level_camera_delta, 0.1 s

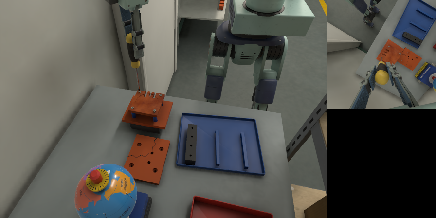R -89 325 518, -1 100 0, 54 0 -84, 32. Base. Camera 589, -2 75 66, 100 3 0

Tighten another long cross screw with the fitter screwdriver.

R501502498499552501491 B500500500
